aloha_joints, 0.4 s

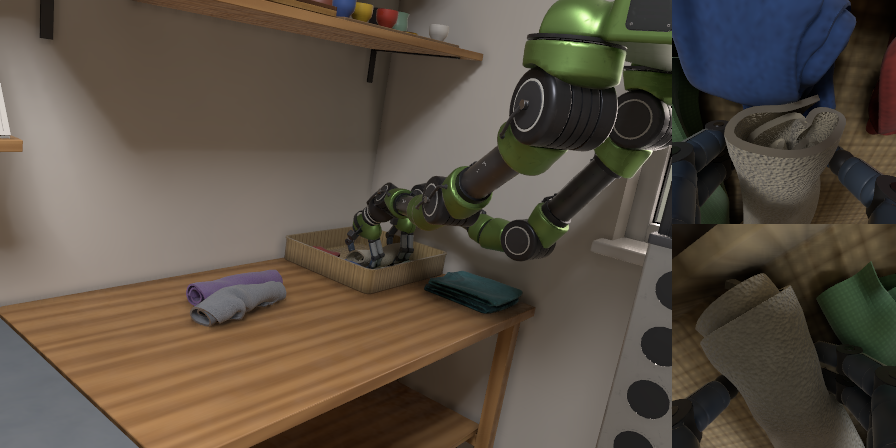R joints 9 27 74 -10 -54 -163, 722 -332 31, 14 0 -99, -92 38 -13, 44, tips 0 -31 146, 12 30 147, -12 30 147. L joints -33 49 35 -28 -41 -127, 723 -177 32, 14 -19 -97, 99 3 14, 44, tips 0 31 146, 12 -30 147, -12 -30 147. Torso joints 588. Base. Camera -291 1149 533, 63 -74 -23, -73 -67 13
[-0.584, 0.862, 0.603, -0.487, -0.711, -2.220, 0.35, 0.000, 0.031, 0.146, 0.012, -0.030, 0.147, -0.012, -0.030, 0.147, 0.153, 0.477, 1.294, -0.166, -0.950, -2.851, 0.35, 0.000, -0.031, 0.146, 0.012, 0.030, 0.147, -0.012, 0.030, 0.147, 0.588, 0.000, 0.000, 0.000]

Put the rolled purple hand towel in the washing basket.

[-0.583, 0.876, 0.582, -0.491, -0.703, -2.215, 0.46, 0.000, 0.039, 0.146, 0.012, -0.038, 0.147, -0.012, -0.038, 0.147, 0.152, 0.487, 1.285, -0.167, -0.950, -2.850, 0.46, 0.000, -0.039, 0.146, 0.012, 0.038, 0.146, -0.012, 0.038, 0.147, 0.588, 0.000, 0.000, 0.000]
